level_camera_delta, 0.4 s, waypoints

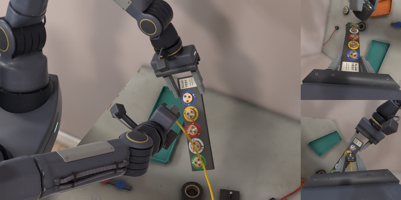R 44 784 677, 35 45 82, 50 -83 24, 29. L 97 816 792, 39 90 -19, -89 43 18, 59. Base. Camera 1079, 0 73 68, 100 0 0

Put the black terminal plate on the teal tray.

R503513522491468482471 L487467501528536501490 B500500500
